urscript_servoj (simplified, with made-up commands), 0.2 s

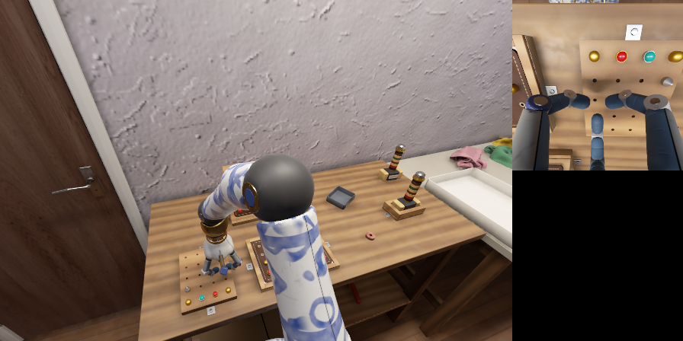R joints -3 27 12 114 -9 40 -38, 464 93 53, 0 -1 -100, 51 86 -1, 25, tips 0 -21 133, 18 10 133, -18 10 133. Torso joints 537. Base. Camera 24 123 729, 78 -26 -57, -32 -95 0
servoj([-0.0576, 0.4723, 0.2092, 1.9936, -0.1601, 0.6978, -0.6616])
rq_move(210)
set_thumb([0.000, -0.021, 0.133])
set_index([0.018, 0.010, 0.133])
set_middle([-0.018, 0.010, 0.133])
set_torso([0.537])
set_base([0.000, 0.000, 0.0000])

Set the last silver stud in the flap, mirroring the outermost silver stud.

servoj([-0.1608, 0.4874, 0.2204, 1.9740, -0.1622, 0.7040, -0.5489])
rq_move(209)
set_base([0.000, 0.000, 0.0002])
